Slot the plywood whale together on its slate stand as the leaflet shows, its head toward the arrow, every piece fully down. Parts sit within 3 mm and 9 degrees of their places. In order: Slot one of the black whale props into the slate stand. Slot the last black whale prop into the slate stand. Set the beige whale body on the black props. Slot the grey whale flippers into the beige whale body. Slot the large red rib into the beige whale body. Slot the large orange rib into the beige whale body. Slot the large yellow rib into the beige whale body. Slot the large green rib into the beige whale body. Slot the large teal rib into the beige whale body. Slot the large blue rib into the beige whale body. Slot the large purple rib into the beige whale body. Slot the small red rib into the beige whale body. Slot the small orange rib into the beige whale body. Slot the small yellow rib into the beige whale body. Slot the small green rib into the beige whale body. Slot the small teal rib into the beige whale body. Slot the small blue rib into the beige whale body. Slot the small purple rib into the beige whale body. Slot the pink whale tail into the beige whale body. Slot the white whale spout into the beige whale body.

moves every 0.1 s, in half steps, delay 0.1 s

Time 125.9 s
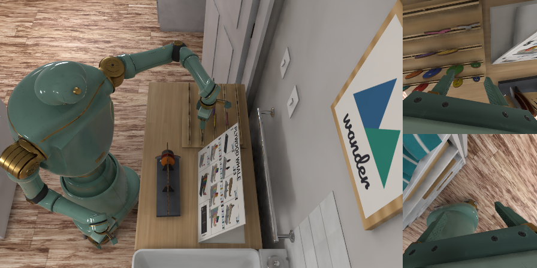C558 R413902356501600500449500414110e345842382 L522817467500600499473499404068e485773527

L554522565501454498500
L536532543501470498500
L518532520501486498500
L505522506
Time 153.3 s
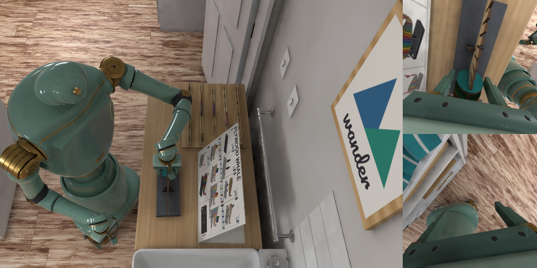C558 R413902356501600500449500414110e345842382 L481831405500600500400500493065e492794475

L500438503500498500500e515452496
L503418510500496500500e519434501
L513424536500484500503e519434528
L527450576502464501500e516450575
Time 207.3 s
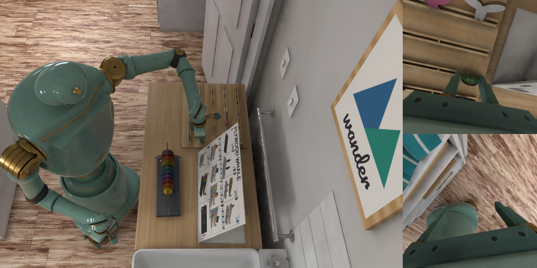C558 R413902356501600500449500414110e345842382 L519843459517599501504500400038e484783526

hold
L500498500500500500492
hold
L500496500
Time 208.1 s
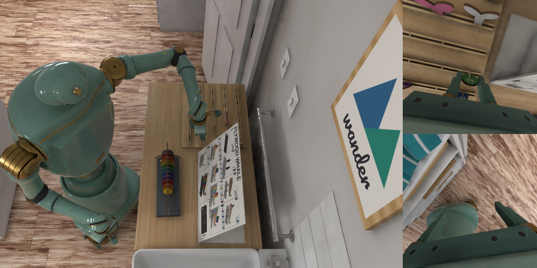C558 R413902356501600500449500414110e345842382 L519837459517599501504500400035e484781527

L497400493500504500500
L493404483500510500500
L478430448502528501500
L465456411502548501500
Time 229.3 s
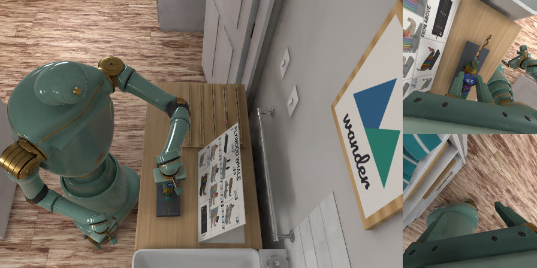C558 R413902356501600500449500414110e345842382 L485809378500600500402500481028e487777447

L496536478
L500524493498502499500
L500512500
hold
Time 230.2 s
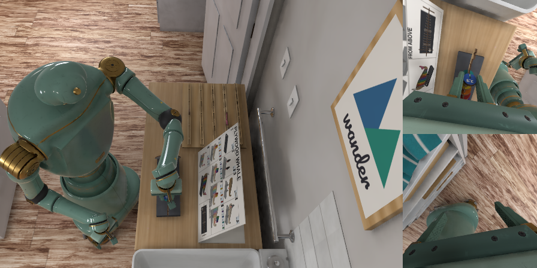C558 R413902356501600500449500414110e345842382 L483817371500600500400500492028e482783441

L500532500
L500534500
L500538500
L499544502e484538501
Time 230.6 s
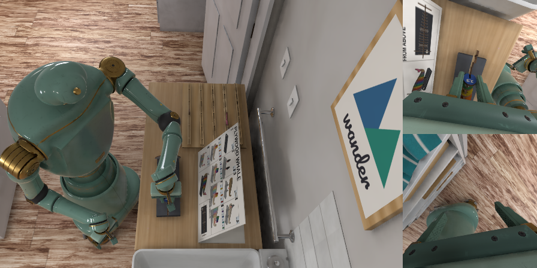C558 R413902356501600500449500414110e345842382 L484824371503600500400503492028e481788441

L500536500e487532501
L498524499
L498510499500502500500
L499502502
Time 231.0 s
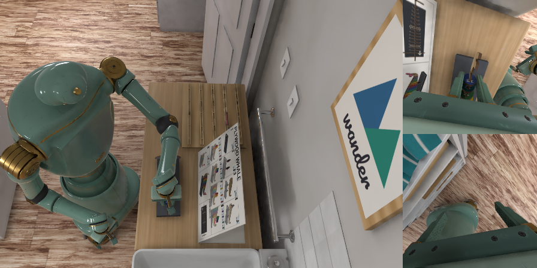C558 R413902356501600500449500414110e345842382 L484831371503600500400503492028e478794441

L499500502
hold
L500500500500500500515
L500498500500500500510
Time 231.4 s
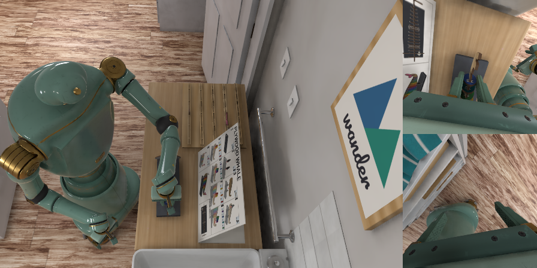C558 R413902356501600500449500414110e345842382 L484831371502600500400502493043e478794441

L499494502
L499476502
L500452503
L501426508500496500500
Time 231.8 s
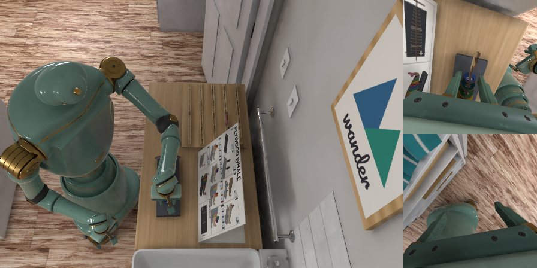C558 R413902356501600500449500414110e345842382 L484828371502600500400502493038e479793441

L504416522500492500500
L507436559500480500500
L513466600502466501503e556468591
L515490624500458503500e553484616
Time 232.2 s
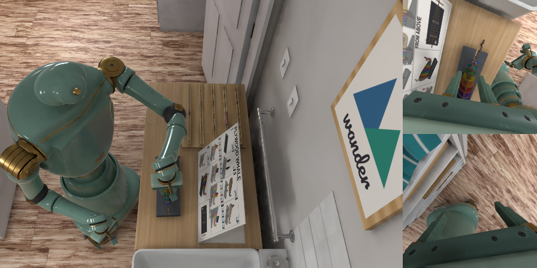C558 R413902355501600500449501414110e345842382 L485813382503600499402503479041e489781452

L516498629502456504495e544486624
L515502631502454504500e532486628
L515504631503454502500e521486630
L517504632502454501500e510486632
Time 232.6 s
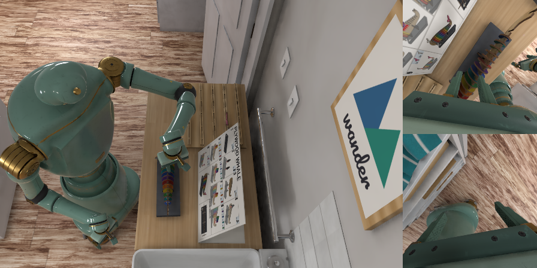C558 R413902356501600500449501414110e345842382 L489813406503600499412502453036e496779472

L515504631500454503500e497488633
L515502631500454503500e484488633
L515502631503454502500e472486632
L515504631503454502500e459486630
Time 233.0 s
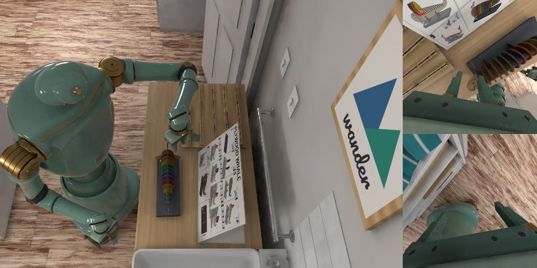C558 R413902356501600500449500414110e345842382 L493814433502600499432501427036e496777500

L516504629502456501500
L518502628502456501500
L518502628502454501500
L516504629500454500500
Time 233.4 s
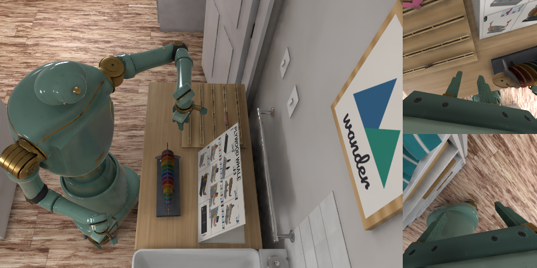C558 R413902356501600500449500414110e345842382 L496815459501600500459501409036e485773526

L516504629500454500500
L516508626500456500500
L516518619500458500500
L512552594500468500500
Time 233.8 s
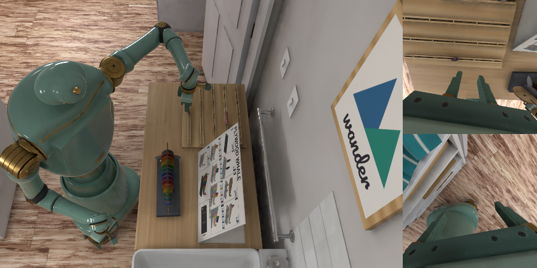C558 R413902356501600500449500414110e345842382 L501817489501600499494499400036e462763551

L506586561502480501500
L504590530503490500500
L501574508
L498548499
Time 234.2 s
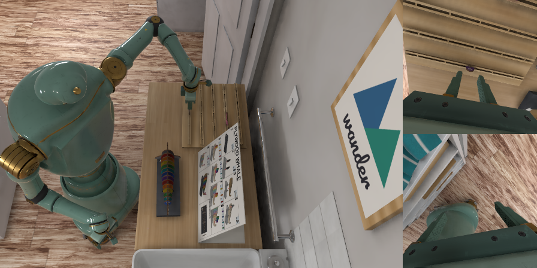C558 R413902356501600500449500414110e345842382 L502832497501600501504500400036e458761553

L497528498
L498512499
hold
hold
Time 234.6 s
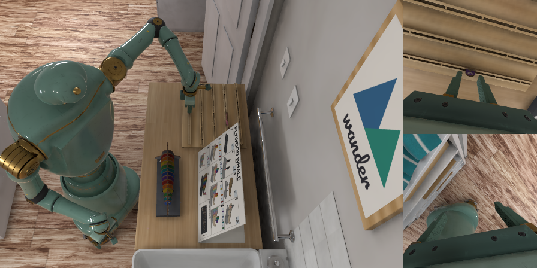C558 R413902356501600500449500414110e345842382 L502838497501600501504501400036e459763552

hold
L498520499
L498538499497500500500
L498540499
L500526500
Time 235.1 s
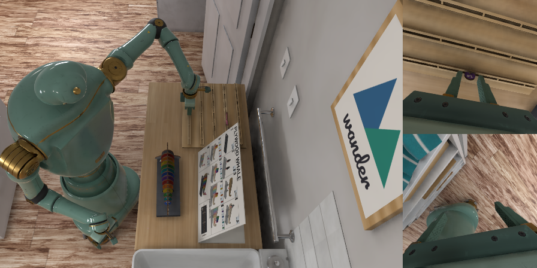C558 R413902356501600500449500414110e345842382 L502844497501600500504500400036e460764551

L499512502
L499502502500500500492
hold
hold
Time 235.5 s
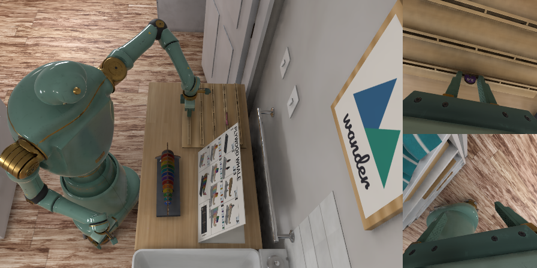C558 R413902356501600500449500414110e345842382 L502845497501600499504499400028e461764551

L500500500501500498492
hold
hold
L498496499499500502492
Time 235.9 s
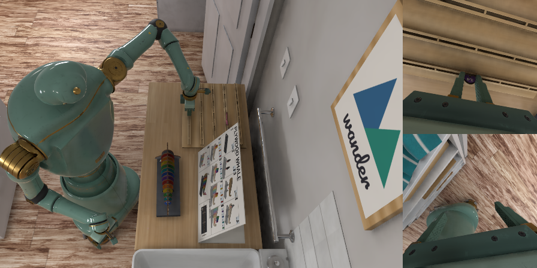C558 R413902356501600500449500414110e345842382 L502845497502600500504500400025e461764551

L498476499
L500452500
L500426500
L500410500e484492508
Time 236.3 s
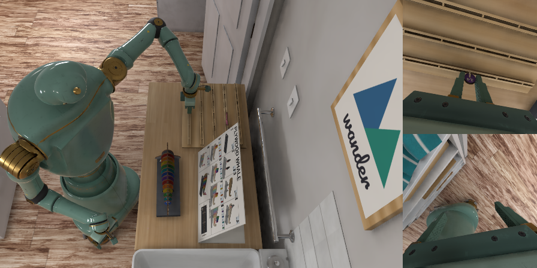C558 R413902356501600500449500414110e345842382 L502839497501600499504499400024e459763552

L502402501e487496505
L500404493502504501500e497498500
L495418465502512501500e521504488
L493438431502522501500
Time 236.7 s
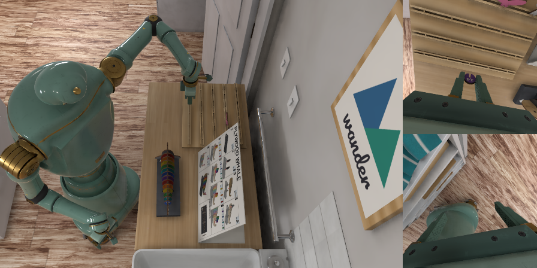C558 R413902356501600500449500414110e345842382 L501819496501600500502500400024e456761554

L487464400502534501500
L486484382500540500500
L483494375499542502500
L482496372499542502500
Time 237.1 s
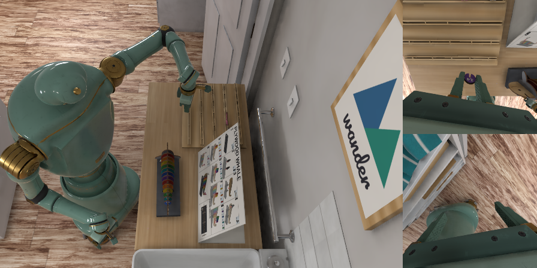C558 R413902356501600500449500414110e345842382 L499812475501600500478500402024e470767544

L482496372500544500500
L481496374498544499500
L482496377498542499500
L483494378498542499500
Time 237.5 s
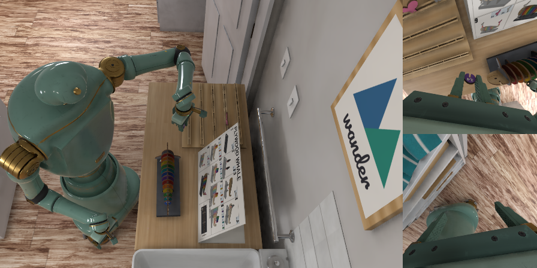C558 R413902356501600500449500414110e345842382 L495812448500600500449500414024e488774521

L485494376498542499500
L483496375497542500500
L484496374497542500500e514516370
L484496374498542499500e502518369
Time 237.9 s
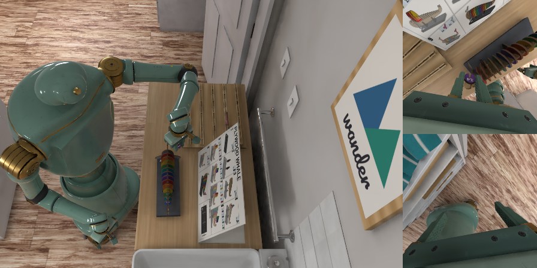C558 R413902356501600500449500414110e345842382 L491811422500600500425500434024e497775495

L483496375498542499500e492514372
L483498375498542499500e483502378
L485498376497542500500e473496383
L486496375496542499500e461500379
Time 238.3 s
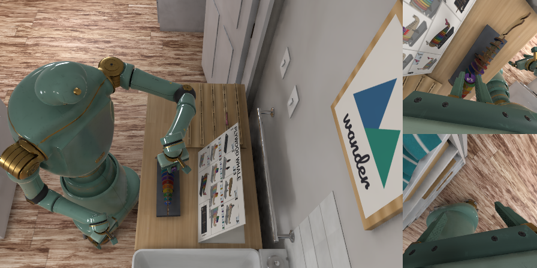C558 R413902356501600500449500414110e345842382 L487810392500600501407500464024e493776461

L485500376497540498500e448512383
L486508385497538498500e438518387
L490526414497528498500
L495540452497518498500
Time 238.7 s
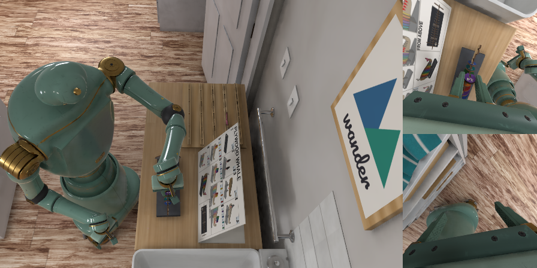C558 R413902355501600500449500414110e345842382 L484811371500600501401500487024e484777442

L499540480
L502526494
L503512500
hold
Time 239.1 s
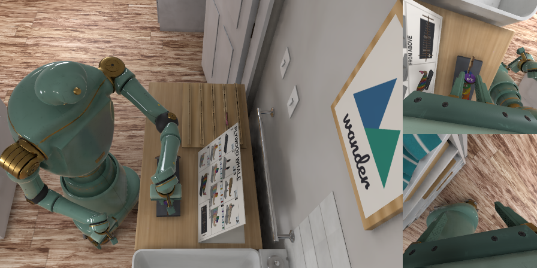C558 R413902356501600500449500414110e345842382 L483817367501600500400501493024e479783436

hold
hold
L499500502
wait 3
L500510500500502500500
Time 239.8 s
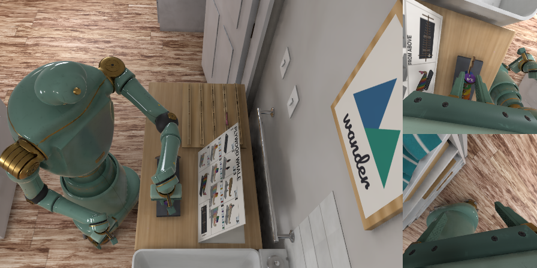C558 R413902356501600500449500414110e345842382 L484818367501600500400501492024e479783437

L499524502501502498500
L499528502
L499528502
L500534500
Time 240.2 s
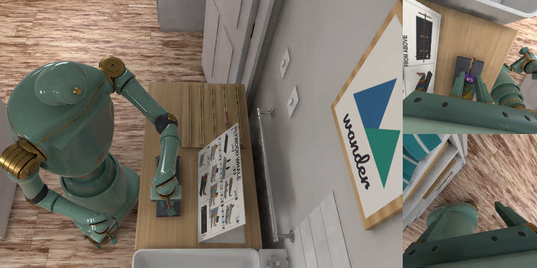C558 R413902356501600500449500414110e345842382 L484822367501600500400501493024e478787437

L500540500e487532501
L498532499
L499520502
L499508502
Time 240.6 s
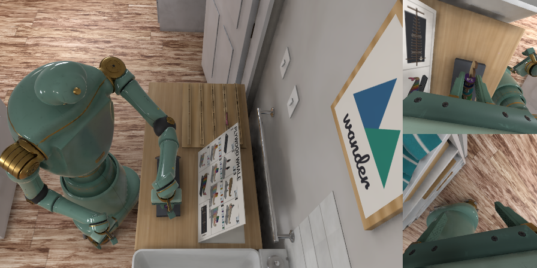C558 R413902356501600500449500414110e345842382 L484829367501600501400501493024e476791437

hold
hold
hold
L500500500500500500515
L500500500500500500510
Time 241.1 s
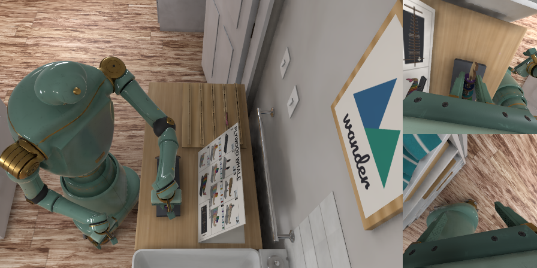C558 R413902356501600500449500414110e345842382 L484830367502600501400502493024e476792437

hold
hold
L500484500
L500462500
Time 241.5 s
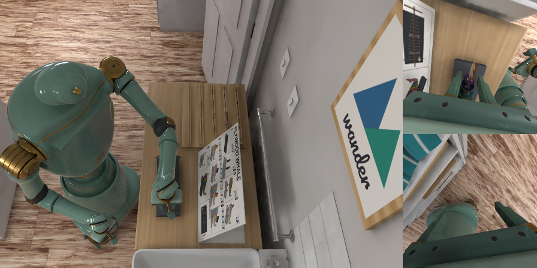C558 R413902356501600500449500414110e345842382 L484831367501600501400501493034e476792437

L501438506
L504418518502500501500
L514426546502500501492
L526454585e563462581
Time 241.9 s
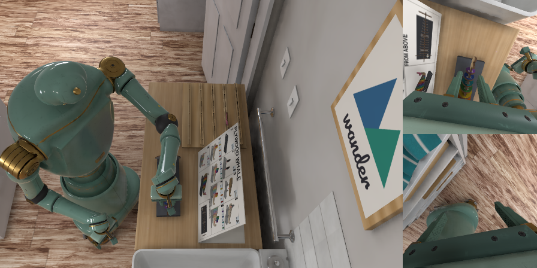C558 R413902356501600500449500414110e345842382 L484819368501600500400501493034e479784438

L536486616
L539498625500502503500
L537502627
L537504627e527510622
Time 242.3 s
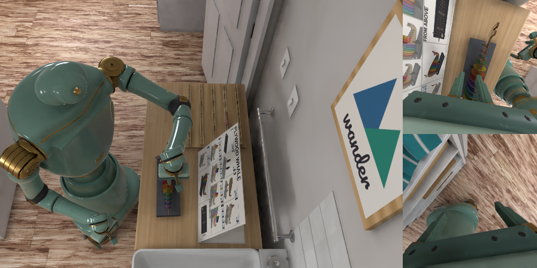C558 R413902356501600500449500414110e345842382 L492813392502600499400502494026e494780465

L539506628e517512622
L539506628e508502623
L539506625e498490624
L540504627502502501500e488492621
